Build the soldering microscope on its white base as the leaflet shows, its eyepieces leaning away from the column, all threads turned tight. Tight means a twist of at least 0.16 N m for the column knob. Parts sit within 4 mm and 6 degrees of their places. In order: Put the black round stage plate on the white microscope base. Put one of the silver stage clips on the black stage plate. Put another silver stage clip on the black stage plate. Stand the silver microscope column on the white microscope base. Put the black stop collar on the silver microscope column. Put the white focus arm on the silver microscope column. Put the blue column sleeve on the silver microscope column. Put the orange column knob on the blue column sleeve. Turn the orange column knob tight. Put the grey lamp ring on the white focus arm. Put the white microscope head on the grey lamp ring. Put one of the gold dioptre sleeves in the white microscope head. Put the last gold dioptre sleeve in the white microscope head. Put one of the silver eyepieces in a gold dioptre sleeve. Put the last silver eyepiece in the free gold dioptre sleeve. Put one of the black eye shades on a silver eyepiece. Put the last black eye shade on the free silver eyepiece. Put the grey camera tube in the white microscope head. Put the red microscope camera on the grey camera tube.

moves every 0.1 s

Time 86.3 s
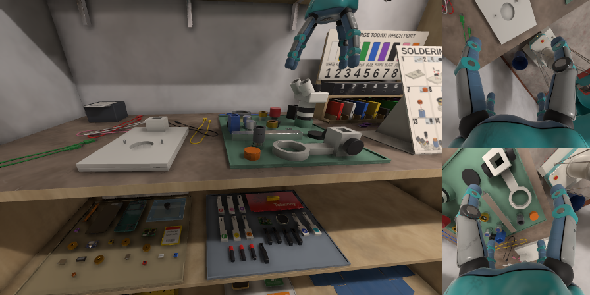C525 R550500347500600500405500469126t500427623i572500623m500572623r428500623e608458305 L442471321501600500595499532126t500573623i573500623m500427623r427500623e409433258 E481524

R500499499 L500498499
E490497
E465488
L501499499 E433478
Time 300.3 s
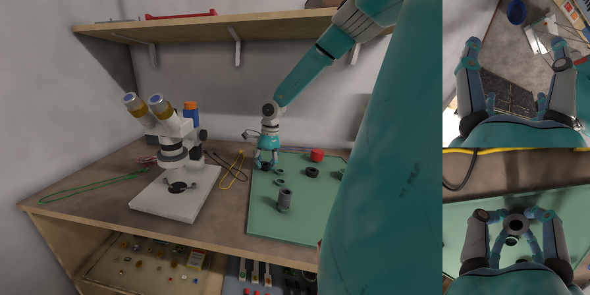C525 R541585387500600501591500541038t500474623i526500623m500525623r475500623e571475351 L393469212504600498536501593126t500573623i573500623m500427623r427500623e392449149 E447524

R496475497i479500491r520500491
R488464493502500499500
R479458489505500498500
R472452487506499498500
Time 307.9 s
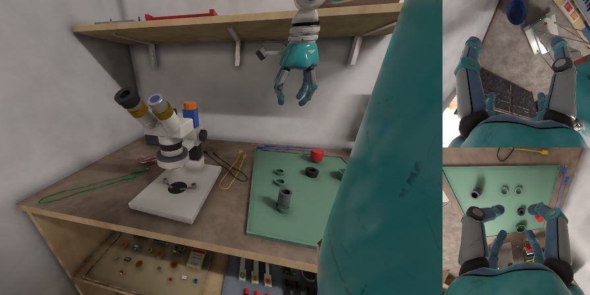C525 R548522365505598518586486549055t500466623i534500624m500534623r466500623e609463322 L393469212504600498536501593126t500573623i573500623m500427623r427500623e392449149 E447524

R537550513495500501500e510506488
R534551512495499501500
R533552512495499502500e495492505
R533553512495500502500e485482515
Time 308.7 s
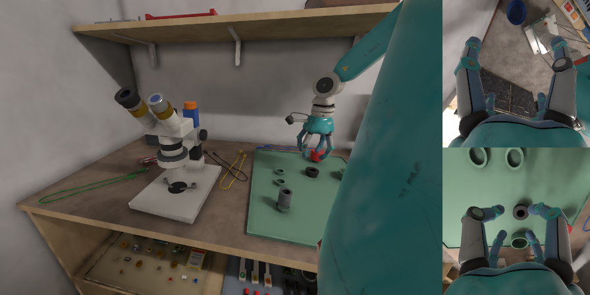C525 R577568375501600502586498552055t500466623i534500624m500534623r466500623e598459332 L393469212504600498536501593126t500573623i573500623m500427623r427500623e392449149 E447524

R518531506498499501500
R510523504
R504514501500500500500
R501505500
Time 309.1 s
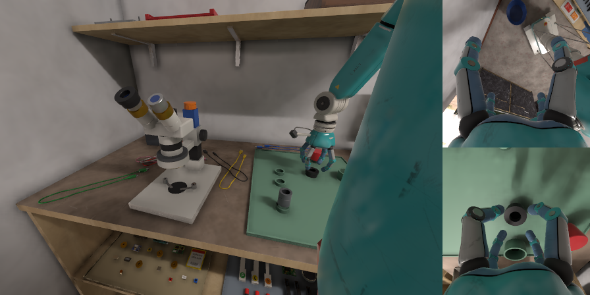C525 R582578377500600500585499553055t500466623i534500624m500534623r466500623e591464340 L393469212504600498536501593126t500573623i573500623m500427623r427500623e392449149 E447524

hold
hold
hold
hold
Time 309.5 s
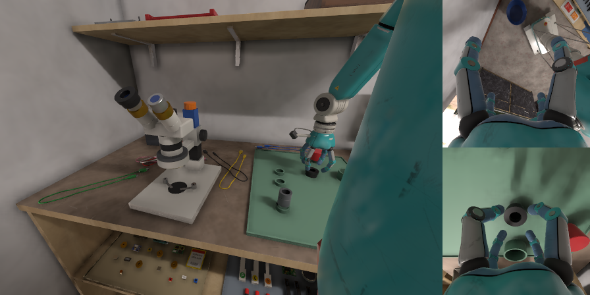C525 R582579377500600501585499552055t500466623i534500624m500534623r466500623e591464340 L393469212504600498536501593126t500573623i573500623m500427623r427500623e392449149 E447524

R500505499
R500511499
R500513499
R500510499t500504500i495500500m500496500r505500500
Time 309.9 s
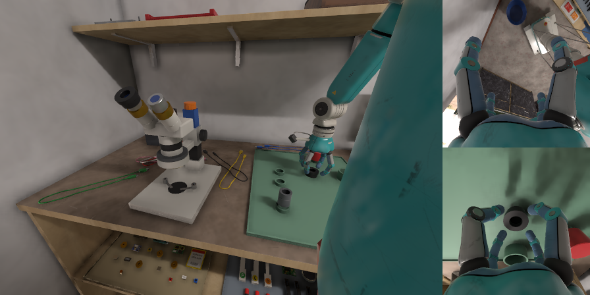C525 R582582377500600500585499552055t500466623i534500624m500534623r466500623e588466342 L393469212504600498536501593126t500573623i573500623m500427623r427500623e392449149 E447524

R500505499t500505500i494500500m500495500
Rt500505500i494500500m500495500r505500500
Rt500505500i494500500m500495500r506500500
Rt500505500i494500500m500495500r506500500
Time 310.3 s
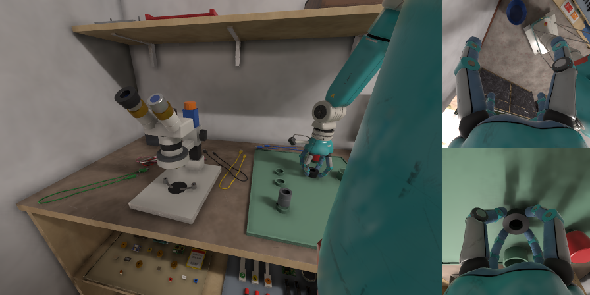C525 R582585377500600501585499552044t500472623i528500624m500529623r471500623e588467343 L393469212504600498536501593126t500573623i573500623m500427623r427500623e392449149 E447524

Rt500505500i494500500m500495500r506500500
Rt500501500i497500499m500499500r502500499
Rt500505498i490500496m500492497r510500496
Rt500511495i483500492m500484493r517500492
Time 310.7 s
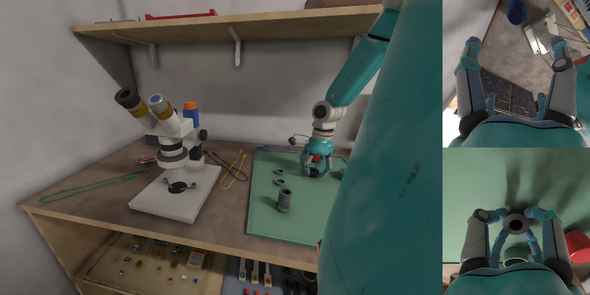C525 R582585377500600501585499552040t500473623i526500624m500527623r473500624e588467343 L393469212504600498536501593126t500573623i573500623m500427623r427500623e392449149 E447524

Rt500515494i478500490m500480491r522500490
R500497500t500514494r521500491e504501498
R499489499e508495494
R496480497e512489490
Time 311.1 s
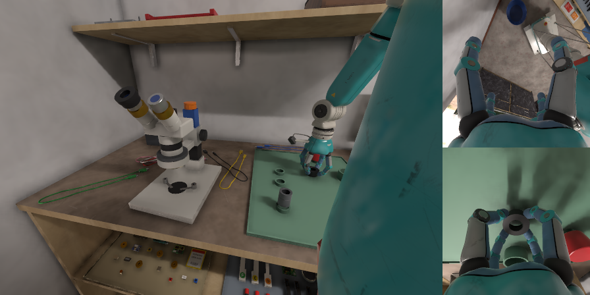C525 R581584377500600500585499552038t500475623i525500623m500526622r474500623e589466341 L393469212504600497536501593126t500573623i573500623m500427623r427500623e392449149 E447524

R485476493501500500500
R475477487503501499500
R462474483505501499500
R455470479506501498500
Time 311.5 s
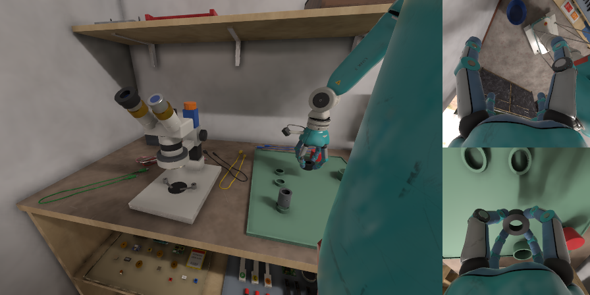C525 R571573372502600505586496552038t500475623i525500623m500526622r474500623e595460336 L393470212504600497536501593126t500573623i573500623m500427623r427500623e392449149 E447524

R452467478507500498500
R452466478507500498500
R452466478507501498500
R453466479507501498500
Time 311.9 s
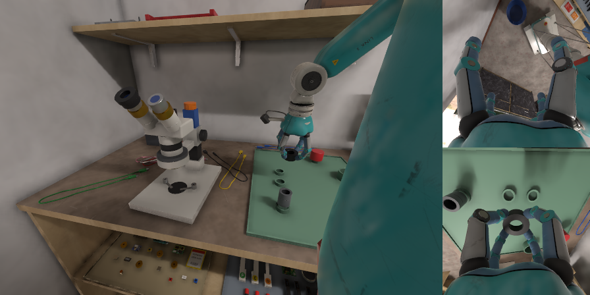C525 R550559363505599515586488550038t500475623i525500623m500526622r474500623e596457333 L393470212504600497536501593126t500573623i573500623m500427623r427500623e392449149 E447524

R454465479507501498500
R455464479507501498500
R455463479507501498500
R455463479507501498500
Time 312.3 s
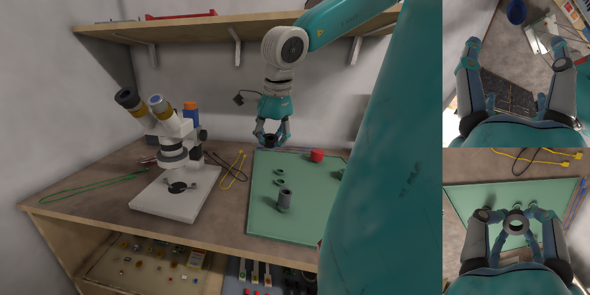C525 R529543354508596526586480547038t500475623i525500623m500526622r474500623e589458339 L393470212504600497536501593126t500573623i573500623m500427623r427500623e392449149 E447524

R456462479507501498500
R456461479507500498500e453495521
R457461480507500498500e449493519
R457461480507501498500e444488514
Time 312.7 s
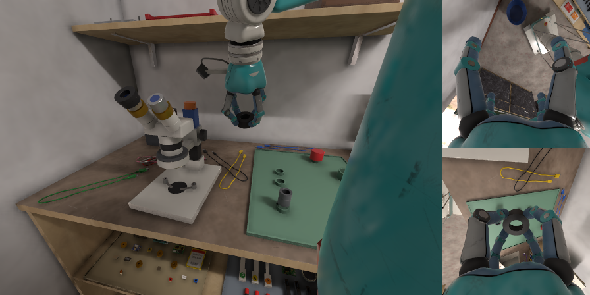C525 R510527346510592537585473544038t500475623i525500623m500526622r474500623e570457348 L393469212504600497536501593126t500573623i573500623m500427623r427500623e392449149 E447524

R457463480506501498500e440485508
R455462480506500498500e439483502
R453465479506500499500e438484497
R452469478507501499500e437483491
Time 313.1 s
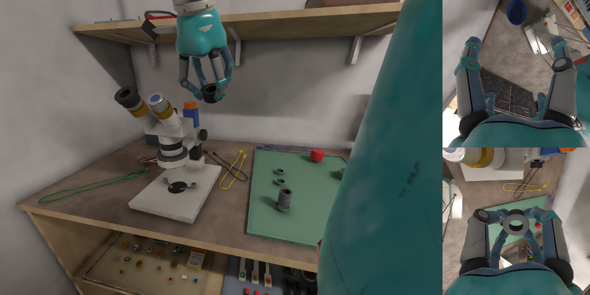C525 R490511337513588545585467541038t500475623i525500623m500526622r474500623e544450350 L393469212504600497536501593126t500573623i573500623m500427623r427500623e392448149 E447524

R452477477508501498500e436477481
R454486478508500498500e440472472
R461497482508500498500e448479471
R471507487507500499500e459494478
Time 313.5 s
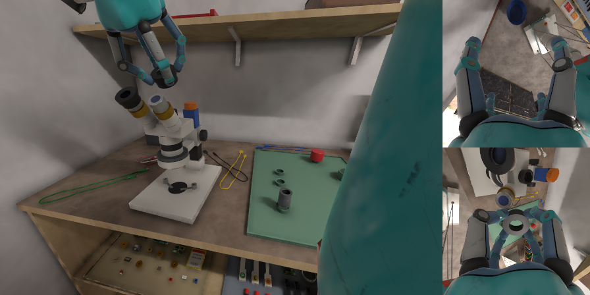C525 R470505329517582555584459535038t500475623i525500623m500526622r474500623e518440339 L393470212504600498536501593126t500573623i573500623m500427623r427500623e392449149 E447524

R483513494504500500500
R493513500502500500500
R499507502
hold
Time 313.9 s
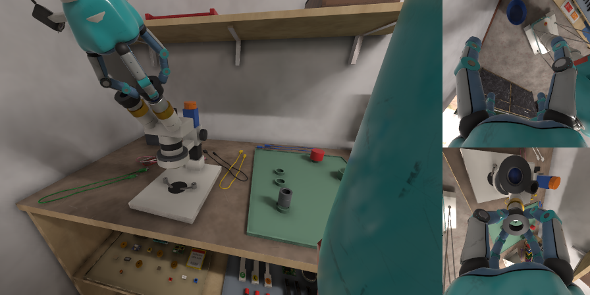C525 R465510327517579558584457533038t500475623i525500623m500526622r474500623e511442336 L393469212504600497536501593126t500573623i573500623m500427623r427500623e392448149 E447524

R501499499
hold
hold
hold
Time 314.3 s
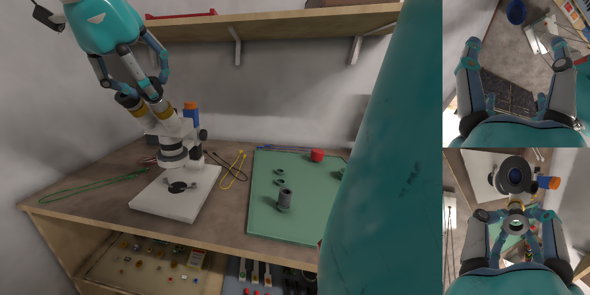C525 R465510327517579558584457533038t500475623i525500623m500526622r474500623e511442337 L393469212504600498536501593126t500573623i573500623m500427623r427500623e392448149 E447524

R500499500
R500501501
R500503502
R500504503
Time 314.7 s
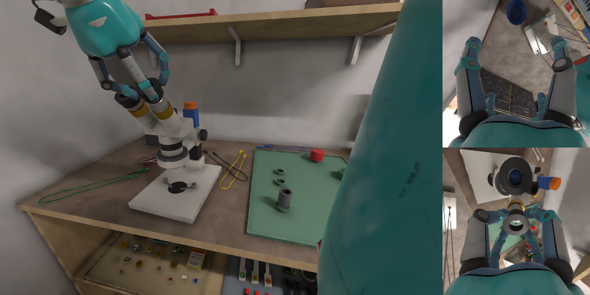C525 R465510328517579558584457534038t500475623i525500623m500526622r474500623e511443337 L393469212504600498536501593126t500573623i573500623m500427623r427500623e392448149 E447524

R501504503
R501503502500500501500
R502503502
R502503503
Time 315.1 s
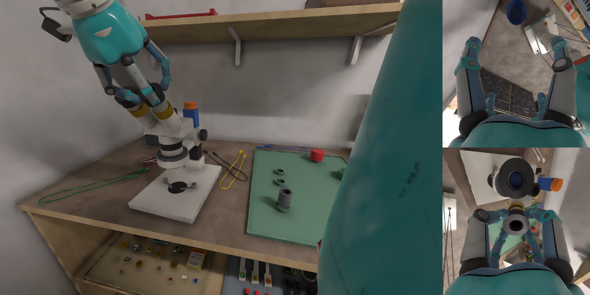C525 R465513329517580558584458533038t500475623i525500623m500526622r474500623e511444338 L393469212504600497536501593126t500573623i573500623m500427623r427500623e392448149 E447524

R502503503
R501503503
R501502502
hold
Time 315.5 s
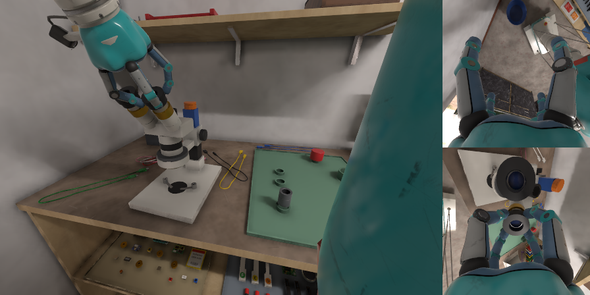C525 R465514331516580558584458534038t500475623i525500623m500526622r474500623e512445339 L393469212504600498536501593126t500573623i573500623m500427623r427500623e392448149 E447524

hold
hold
Rt500507498i489500496m500490497r511500497
Rt500499500i499500500m500499500r501500500
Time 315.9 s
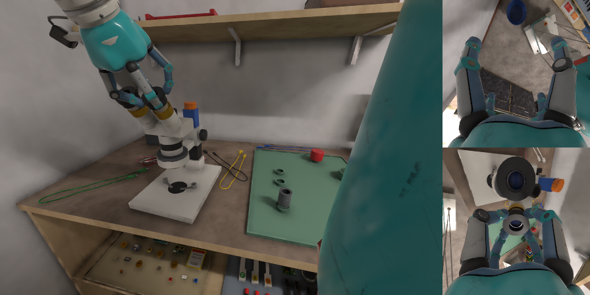C525 R465514331516580558584458534038t500475623i525500623m500526622r474500623e512445339 L393469212504600498536501593126t500573623i573500623m500427623r427500623e392448149 E447524

Rt500498500i501500500m500501500r499500500
Rt500498500i502500500m500503500r497500500
Rt500497500i503500500m500504500r497500500
Rt500495500i507500500m500505500r495500500
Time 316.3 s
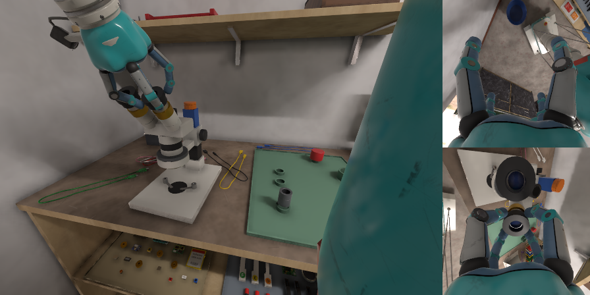C525 R465515331517580558584458534044t500472623i527500623m500529623r471500623e512445338 L393469212504600497536501593126t500573623i573500623m500427623r427500623e392448149 E447524

Rt500496500i506500500m500503500
Ri504500500m500502500r498500500
hold
hold
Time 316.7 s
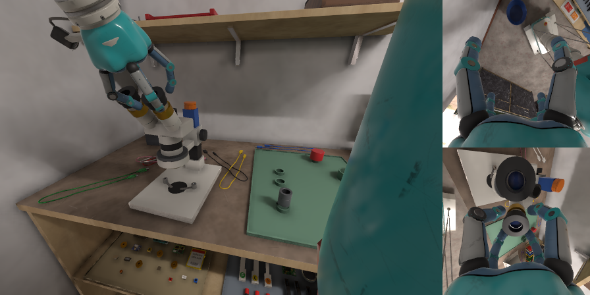C525 R465515331517580558584458533051t500468623i533500624m500532623r468500623e512445339 L393469212504600498536501593126t500573623i573500623m500427623r427500623e392448149 E447524

R500494496
R499486491
R503479492499501501500t500501500i497500499m500498500r503500499
R511474498498502502500t500506498i490500497m500492498r509500497
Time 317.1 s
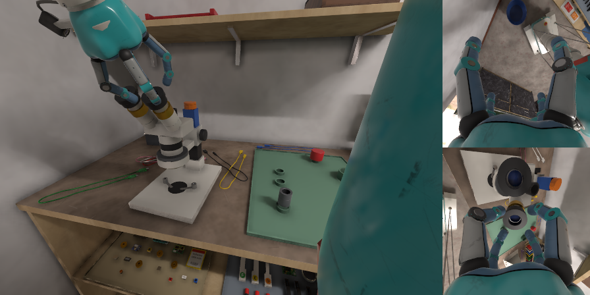C525 R465510329516580558585459533051t500468623i533500623m500532623r468500623e512443338 L393469212504600498536501593126t500573623i573500623m500427623r427500623e392448149 E447524

R523472507496504504500t500501500i497500500m500498500r502500500
R534471515494506505500t500506499i491500498m500492498r508500498
R541478521492507506500t500500501i502500501m500501501r499500501
R544490525491508507500t500504499i494500498m500494499r505500499e567502515
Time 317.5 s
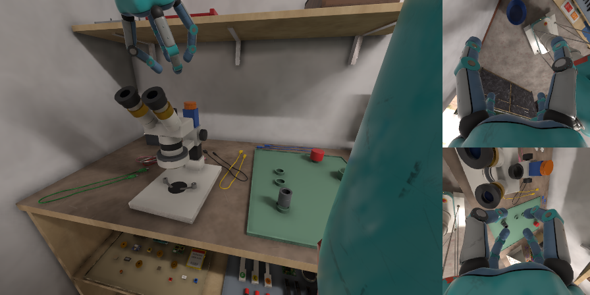C525 R478499334514586549590468530040t500473622i525500622m500526622r475500622e532439343 L393469212504600498536501593126t500573623i573500623m500427623r427500623e392448149 E447524

R546506527490510508500t500498501i504500502m500503502r497500502e569511512
R546520527489511508500i503500501m500503501r497500501e568520508
R545531523489511508500t500498501e564524503
R543538516490511507500
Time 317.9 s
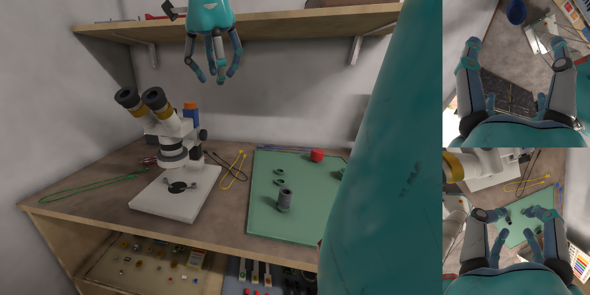C525 R495505344510593535596481521043t500472623i528500623m500528623r473500623e562446346 L393469212504600498536501593126t500573623i573500623m500427623r427500623e392448149 E447524

R542543507491510506500
R540546500492508505500
R537547495493507504500
R536548492493507503500
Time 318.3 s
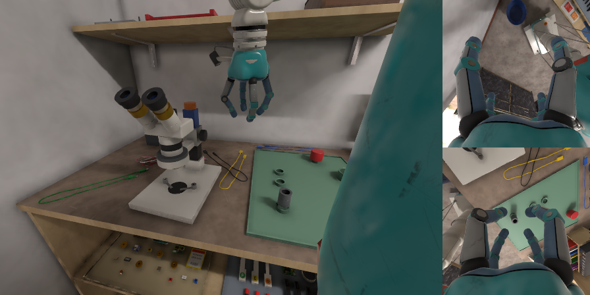C525 R515528346506598520599493508044t500471623i529500623m500529623r471500623e581455343 L393470212504600498536501593126t500573623i573500623m500427623r427500623e392449149 E447524

R535548489493507503500
R534548487493507503500
R532548487493507503500
R531547487493507503500
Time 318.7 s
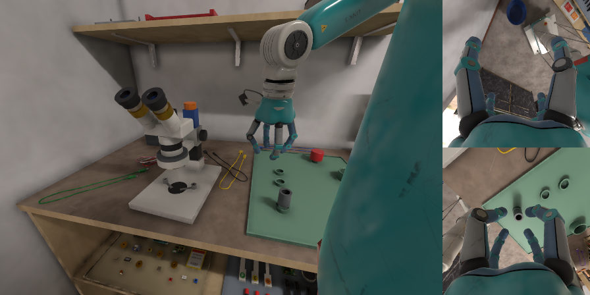C525 R530550341503600509600497498044t500471623i529500623m500529623r471500623e590459339 L393470212504600498536501593126t500573623i573500623m500427623r427500623e392449149 E447524

R529543488493507502500
R524536490494506502500
R517528493496504501500
R509521496
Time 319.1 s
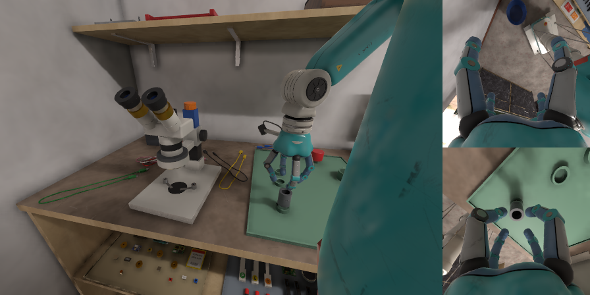C525 R540567336501600501599499489044t500471623i529500623m500529623r471500623e590461339 L393470212504600498536501593126t500573623i573500623m500427623r427500623e392449149 E447524

R504513498
R501505499500500501500
hold
R501498500500500500500
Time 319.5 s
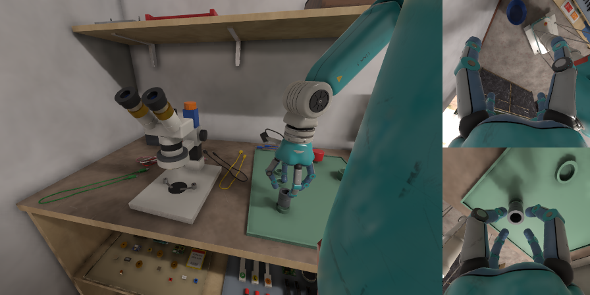C525 R541570336500600500599500489044t500471623i529500623m500529623r471500623e589463341 L393470212504600498536501593126t500573623i573500623m500427623r427500623e392449149 E447524

hold
hold
hold
R499506500
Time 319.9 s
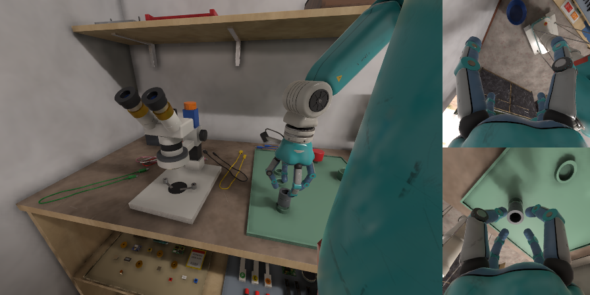C525 R541570336501600500599499489044t500471623i529500623m500529623r471500623e589463341 L393470212504600498536501593126t500573623i573500623m500427623r427500623e392449149 E447524

R498513500
R499515500
R500511499t500504500i496500500m500496500r504500500
R501506499t500505500i495500500m500495500r505500500
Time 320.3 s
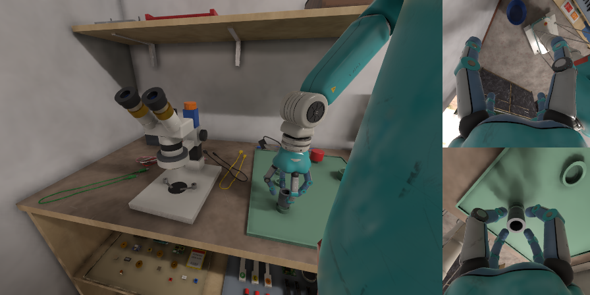C525 R540576336501600500599499489044t500471623i529500623m500529623r471500623e585466344 L393470212504600497536501593126t500573623i573500623m500427623r427500623e392449149 E447524

Rt500505500i495500500m500495500
Rt500505500i495500500m500495500r505500500
Rt500505500i495500500m500495500r505500500
Rt500505500i495500500m500495500r505500500
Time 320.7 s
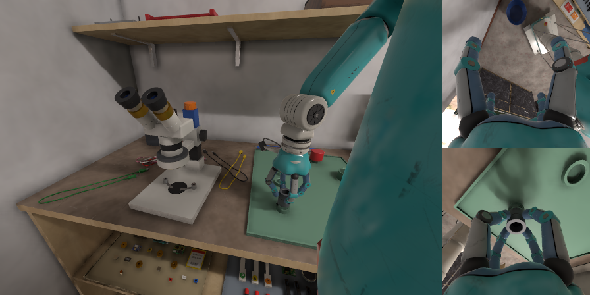C525 R541577336501600500599499489031t500479623i522500623m500522623r478500623e584466344 L393470212504600498536501593126t500573623i573500623m500427623r427500623e392449149 E447524

Rt500505500i495500500m500495500r505500500
Rt500503499i497500499m500496499r503500499
Rt500508496i489500495m500489495r511500495
Rt500513493i482500490m500481490r518500490
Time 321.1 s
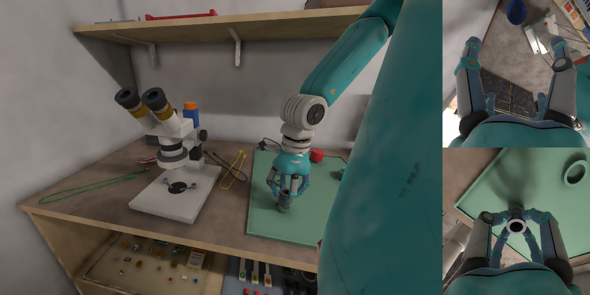C525 R541577336501600500599499489027t500480624i520500623m500521624r479500623e584466344 L393470212504600498536501593126t500573623i573500623m500427623r427500623e392449149 E447524

R500497500t500514492i480500489m500479489r520500489
R500486500t500513493i481500490m500480490r519500490
R498475500
R490469502
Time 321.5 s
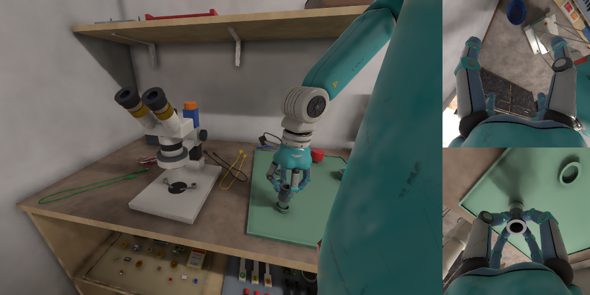C525 R540571336501600500599499489026t500481623i519500623m500520623r480500623e588463342 L393470212504600497536501593126t500573623i573500623m500427623r427500623e392449149 E447524

R479466505
R468461508500499500500
R460456510
R457453511501499500500
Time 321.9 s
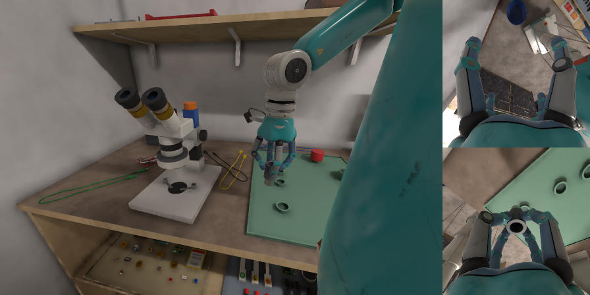C525 R527555339500600500599500490026t500481623i519500623m500520623r480500623e587460341 L393470212504600497536501593126t500573623i573500623m500427623r427500623e392449149 E447524

R456453511501498500500
R456453511e472491511
R456454511500499499500e468487511
R455454511500499500500
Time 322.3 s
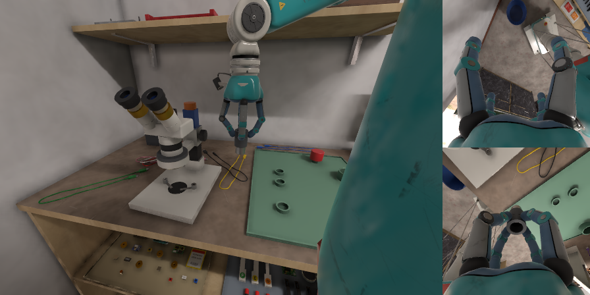C525 R510537344500600501600500492026t500481623i519500623m500520623r480500623e575456346 L393470212504600498536501593126t500573623i573500623m500427623r427500623e392449149 E447524

R453456511500498500500
R452458512501498500500
R450461513501498500500
R451466513
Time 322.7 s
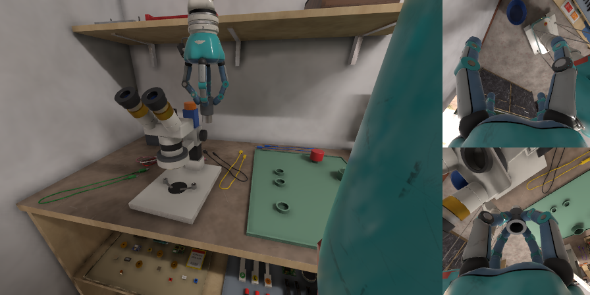C525 R487517350501600501600499494026t500481623i519500623m500520623r480500623e558452349 L393470212504600498536501593126t500573623i573500623m500427623r427500623e392449149 E447524

R453472513500499500500e455491500
R460480512e461493498
R469486510501499501500
R481495506
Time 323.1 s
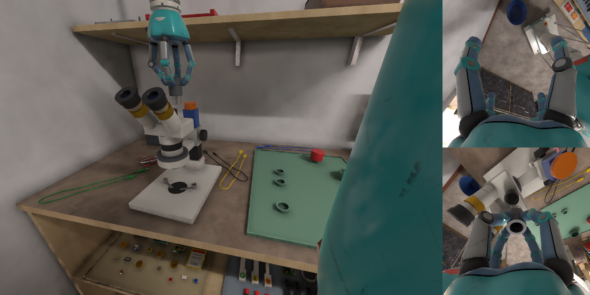C525 R469508355501600501600499496026t500481623i519500623m500520623r480500623e541449349 L393470212504600498536501593126t500573623i573500623m500427623r427500623e392449149 E447524

R490503504
hold
hold
R501499499
